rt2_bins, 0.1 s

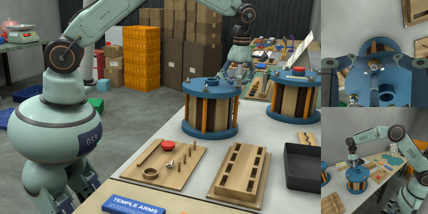R 516 281 189, -1 -1 -100, -74 -67 1, 35, tips 0 -25 133, 22 14 132, -22 12 133. Base. Camera 698 -905 516, -36 87 -33, 92 38 0

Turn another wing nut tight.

0 128 128 128 128 128 157 192 128 128 128 128 127 128 128 128 128 128 128 128
